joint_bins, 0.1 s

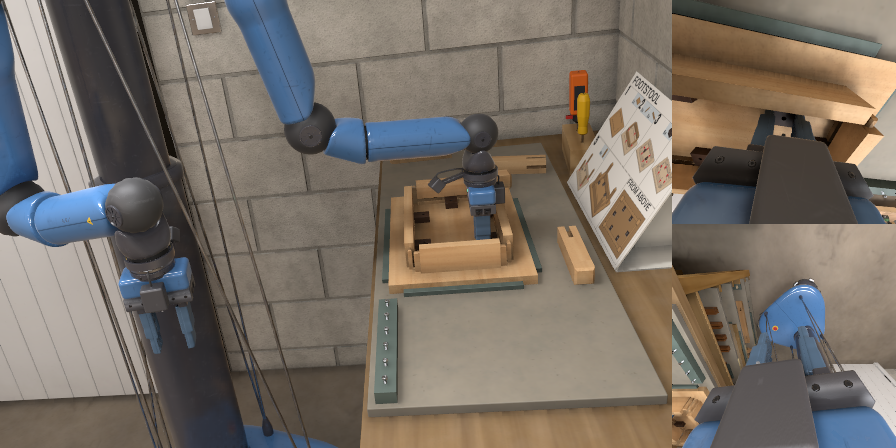R joints -20 -18 124 0 -106 50, 306 -134 167, 0 0 -100, -50 -87 0, 40. L joints 57 5 81 0 -86 -8, 286 536 55, 0 0 -100, 76 -65 0, 27. Torso joints 831. Base. Camera 1193 -375 753, -76 47 -44, 58 80 -13

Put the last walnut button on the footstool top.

128 128 128 128 128 128 108 128 129 126 128 129 128 1 128 128 128 128
